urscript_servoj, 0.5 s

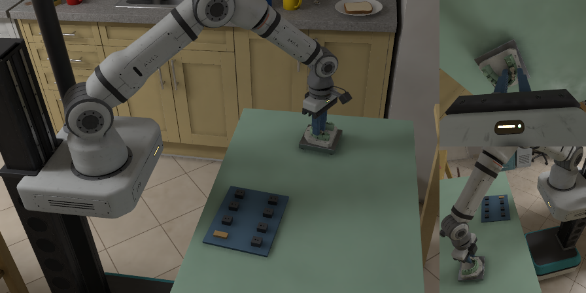R joints -29 52 80 0 47 60, 619 308 68, 0 0 -100, -52 -85 0, 19. Torso joints 580. Base. Camera 657 -979 968, -21 77 -60, 98 21 -8
servoj([-0.5026, 0.9135, 1.4031, 0.0048, 0.8222, 1.0494])
rq_move(210)
set_torso([0.580])
set_base([0.000, 0.000, 0.0000])

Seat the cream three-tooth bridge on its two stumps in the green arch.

servoj([-0.5030, 0.8919, 1.4058, 0.0051, 0.8403, 1.0497])
rq_move(186)
